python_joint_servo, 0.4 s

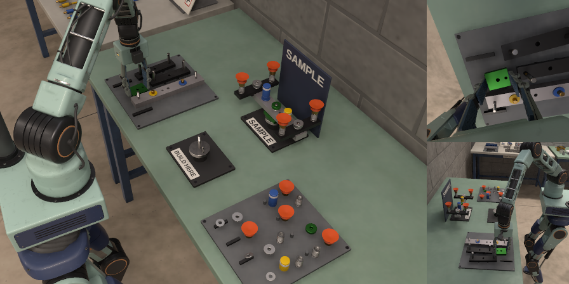R joints -40 51 21 89 -24 44 -27, 352 447 881, 0 -1 -100, 99 15 0, 57. Torso joints 416. Base. Camera 32 -833 1935, 30 63 -72, 90 -43 0
arm.servo_j([-0.700, 0.892, 0.363, 1.559, -0.418, 0.773, -0.474])
arm.gripper.move(0.057)
torso.move(0.416)
base.move(0.000, 0.000, 0.000)

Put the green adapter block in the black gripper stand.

arm.servo_j([-0.690, 0.856, 0.374, 1.567, -0.404, 0.799, -0.476])
arm.gripper.move(0.035)
